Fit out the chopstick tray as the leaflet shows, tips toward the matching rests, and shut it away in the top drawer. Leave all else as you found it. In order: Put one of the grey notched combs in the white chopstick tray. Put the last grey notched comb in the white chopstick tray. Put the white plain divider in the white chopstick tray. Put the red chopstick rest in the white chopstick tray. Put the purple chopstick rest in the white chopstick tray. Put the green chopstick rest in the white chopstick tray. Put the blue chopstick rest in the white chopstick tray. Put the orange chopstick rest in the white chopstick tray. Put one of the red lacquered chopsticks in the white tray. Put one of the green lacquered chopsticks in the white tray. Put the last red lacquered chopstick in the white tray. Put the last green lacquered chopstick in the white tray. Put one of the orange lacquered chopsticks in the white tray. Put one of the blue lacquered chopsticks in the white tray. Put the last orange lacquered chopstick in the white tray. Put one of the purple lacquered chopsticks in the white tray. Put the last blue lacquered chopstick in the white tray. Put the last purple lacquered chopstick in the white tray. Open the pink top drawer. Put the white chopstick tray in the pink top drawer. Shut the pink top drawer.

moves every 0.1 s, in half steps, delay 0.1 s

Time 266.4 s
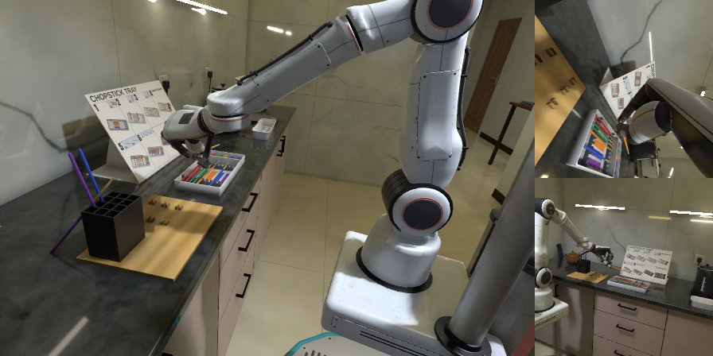C524 R451580461503572569405481524000t521554676i523576679m509564589r486560580l469559572e569481394

R527556535518494495500
R517530518509498497500
R508512505504500498500
hold
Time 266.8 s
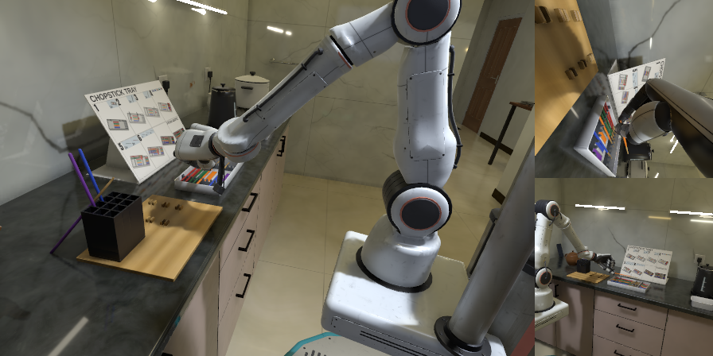C524 R456590467503565576403482519000t521554676i523576679m509564589r486560580l469559572e563482397

hold
R503520502495498508500
R505540503487496516500
R506544502487498516500
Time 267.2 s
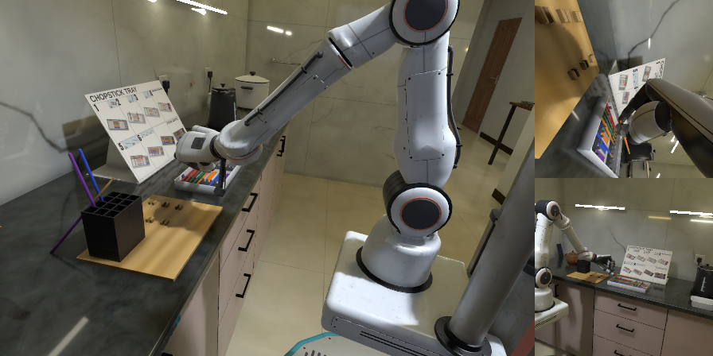C524 R456593467500566575404479518000t521554676i523576679m509564589r486560580l469559572e562482397

R504534501493498510500
R503528499497498505500
R502520501
R502510501
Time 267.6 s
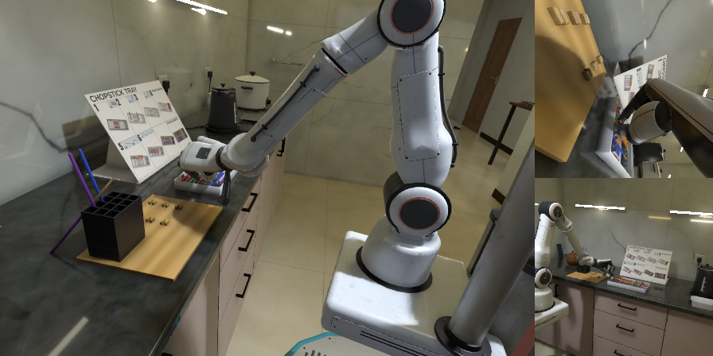C524 R456601467495570571405474518000t521554676i523576679m509564589r486560580l469559572e558483399

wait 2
R503498499t501506498i501494498
Rt500502499i500498499
Rt500499500i500501500
Rt500499500i500502500
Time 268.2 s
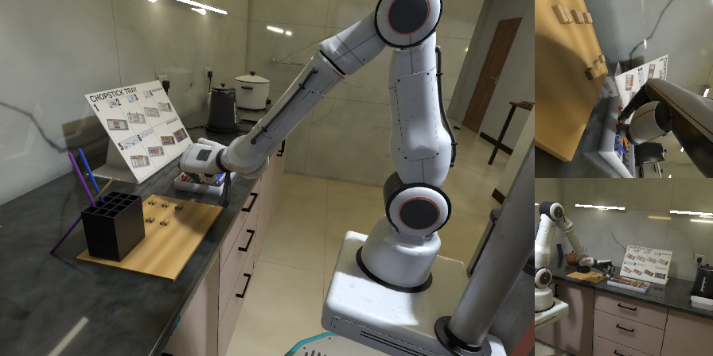C524 R456602467495570571405474518000t521553676i523577678m509564589r486560580l469559572e557484400

Rt500498500i500502500
Rt500498500i499502500
Rt500495500i499506500m500499502r500499502l500499502
Rt500497500m500501505r500498506
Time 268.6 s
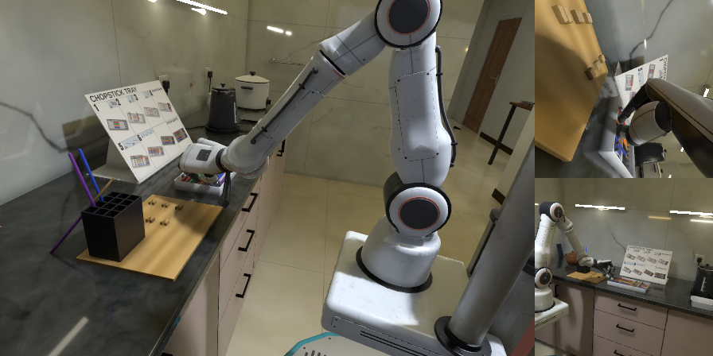C524 R456602467495570571405474518000t521550676i523579678m509564590r486560580l469559572e557484399

Rm500500507r500498505l501497507
Rm500496508r500498509l501499504
R501494498t500503500i500498500m499498511r500499509l501498509
R499472497t501504499i501495498m499499508r500499506l501499506
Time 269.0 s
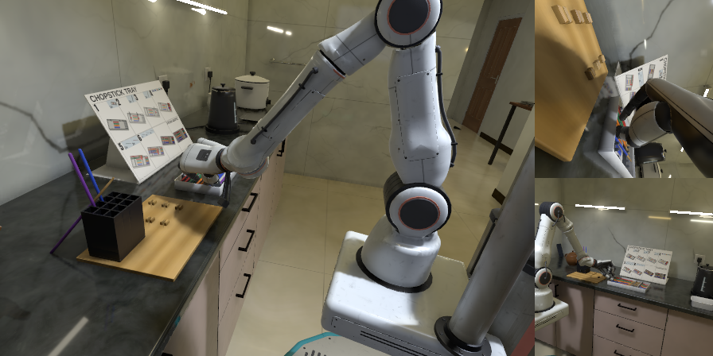C524 R456602467495570571405474518004t521548676i522584679m509561599r486557589l469557578e557484399

R495446490499502502500t500502500i500498500m500501505r500500503l501499505
R484434466494504506500
R471436443487508508500
R462438430480514508500
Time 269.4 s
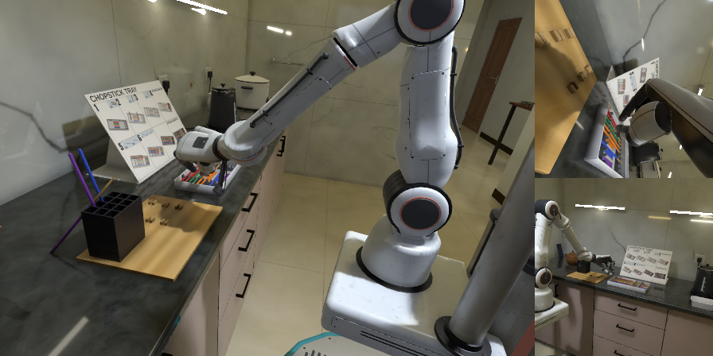C524 R453591462494572569406472521000t521550676i522582679m509561605r486557593l470555584e564482397

R460440426475516510500
R461444432468516508500
R463444435461518508500
R466446439457516508500
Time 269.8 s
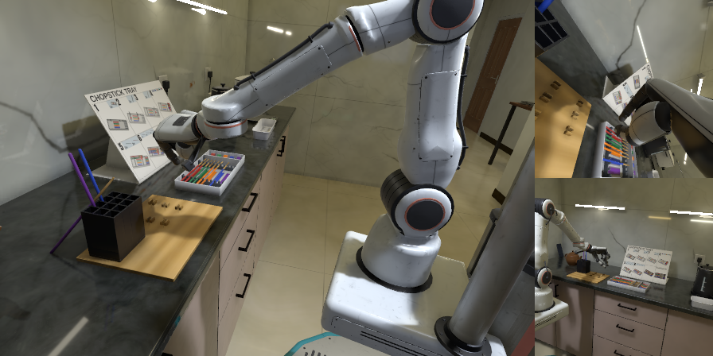C524 R445579446496584553412472538000t521550676i522582679m509561605r486557593l470555585e568481393

R468448443454514508500
R468448446451512509500
R467450448448510509500
R469452449447506511500
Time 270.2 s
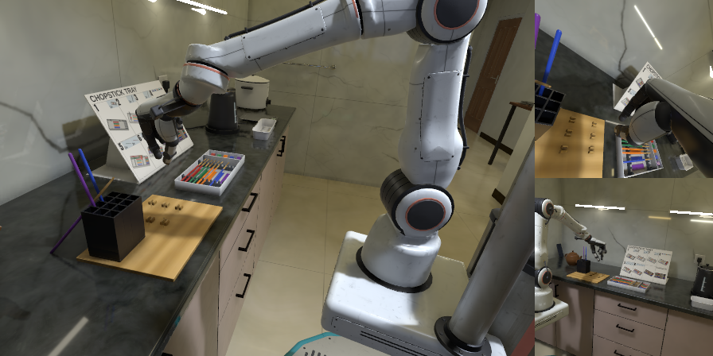C524 R438570432495596526418481553000t521550676i522582679m509561605r486557593l470555585e569481393

R470452447446504513500
R470452444446500513500
R467450440445498514500
R466450439449494517500
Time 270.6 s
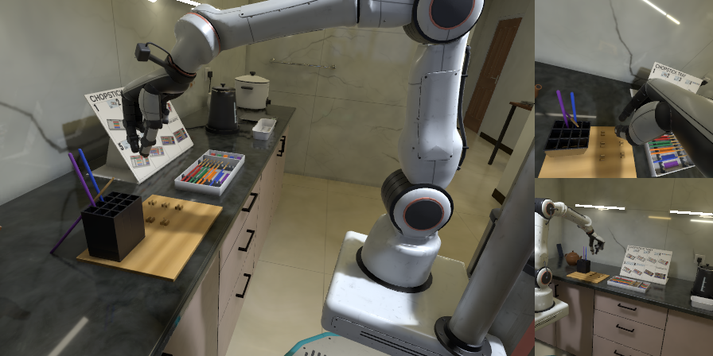C524 R430558416486598483420499560000t521550676i522582679m509561605r486557593l470555585e569481394

R465448437452492519500
R468454443460494517500
R475464455471494512500
R485478471480496508500
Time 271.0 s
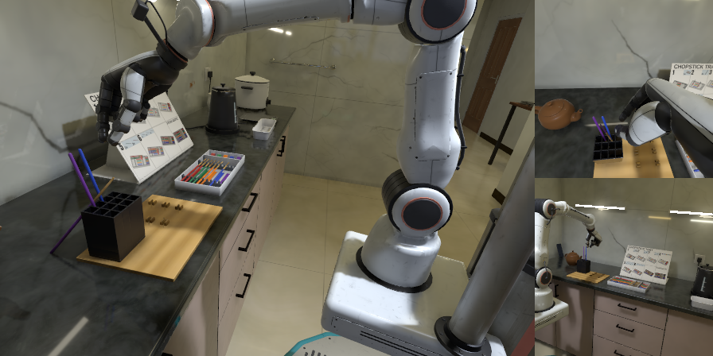C524 R421547400477586454416507554000t521550676i522582679m509561605r486557593l470555585e567481395

R496492488
hold
hold
hold
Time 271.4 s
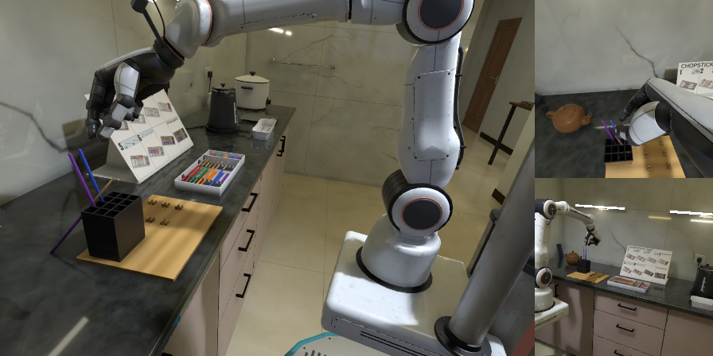C524 R420545397476582448416509553000t521550676i522582679m509561605r486557593l470555585e566481395

hold
hold
R503500502
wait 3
R486502477
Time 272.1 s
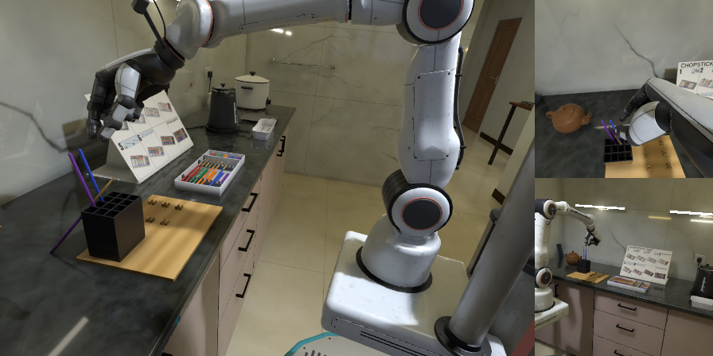C524 R420546398476582448416509553000t521550676i522582679m509561605r486557593l470555585e566481395

R471508453
R465514444
R470514451
R484518470
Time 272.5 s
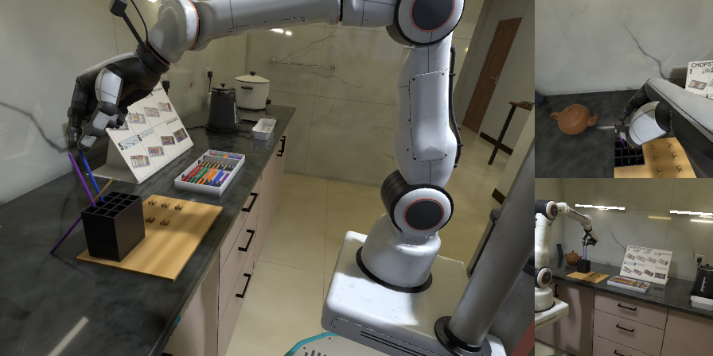C524 R414548388476582448416509553000t521550676i522582679m509561605r486557593l470555585e562482395

R498520489
R507522500
R507520504
R505512503
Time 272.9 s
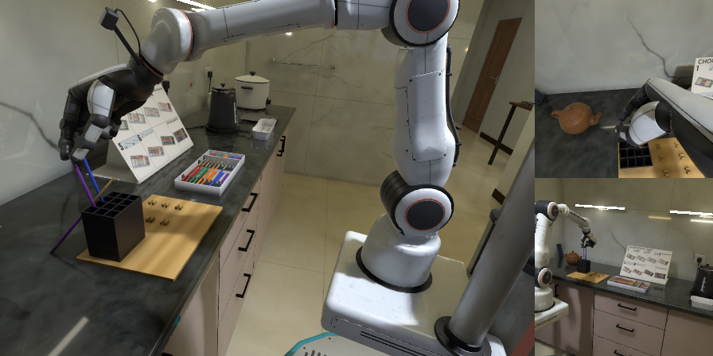C524 R413553385476582448416509553000t521550676i522582679m509561605r486557593l470555585e560483394

R503502502
hold
Rt500502500i500496500
Rt500504500i501494500
Rt500504500i501493499
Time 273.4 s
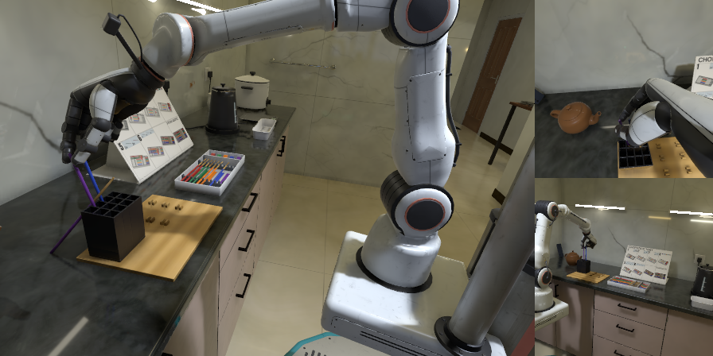C524 R413554386476582448416509553000t521551676i522581679m509561605r486557593l470555585e560483394

Rt500504500i501494499
Rt501502499i501496499
Rt501503499i501496499m500500497r500501497l500500497
Rm500500496r500500496
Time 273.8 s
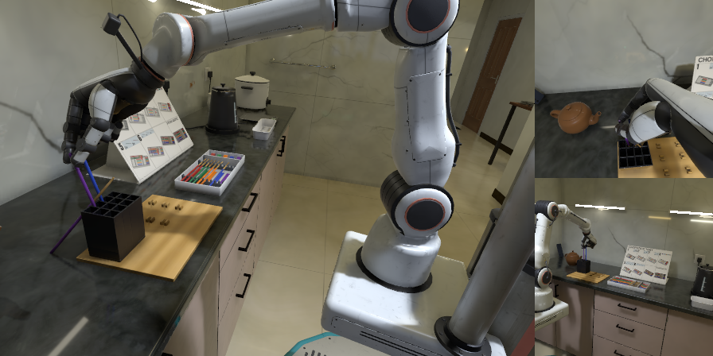C524 R413554386476582448416509553000t521553677i523577679m509561605r486557593l470555585e560483394

Rm500500495r500500496l500500496
Rt500503499m500500496r500501497l500501497
hold
hold
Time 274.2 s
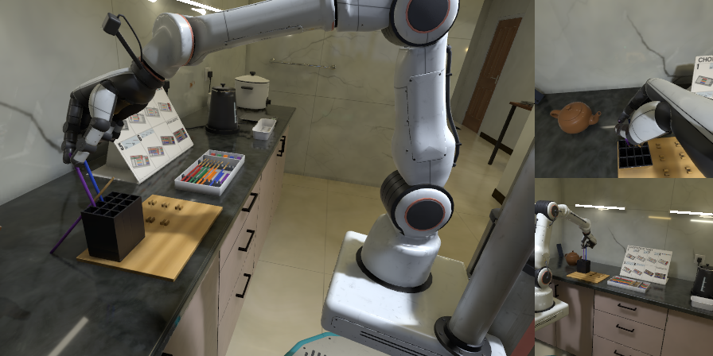C524 R413554386476582448416509553000t521553677i524577679m509562600r486557589l469556580e560483394

hold
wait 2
R503496499
hold
hold
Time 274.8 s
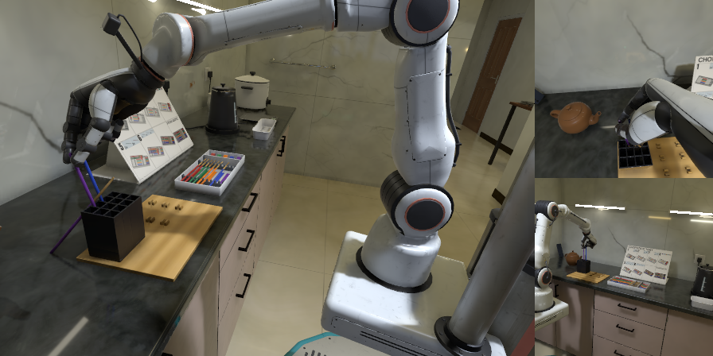C524 R413554386476582448416509553000t521553677i524577679m509562599r486558588l469557579e560483394

hold
Rt500502499i500498499
R502498501502498501500t501500500i500499500
Rt500499500i500501500
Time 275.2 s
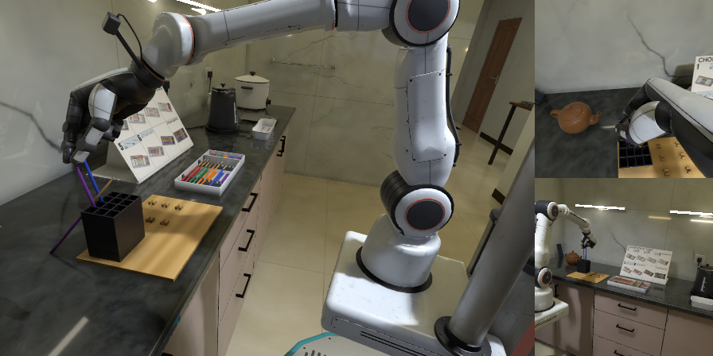C524 R413554386476582448416509553000t521552676i523577679m509562599r486558588l469557579e560483394

R502498501500500500500t500498500i500502500
Rt500497500i500503500
Rt500504499i500494498m500500505r500499505l501499504
Rm500500503r499499502l501499502
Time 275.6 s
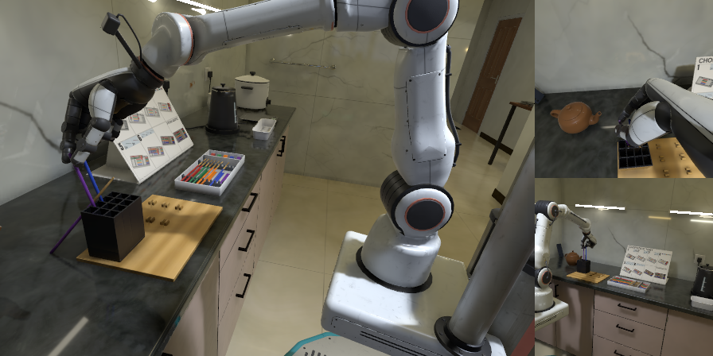C524 R413554386476582448415508553000t521550676i523579679m509562599r486558588l469557579e560483394

Rt500502500i500497500m500500506r499499505l501499504
Rt500502499i500499499m500500502r500500502
Ri500498499m500500499r500500499l500501499
Rt501504499i501496499m500500496r500501496
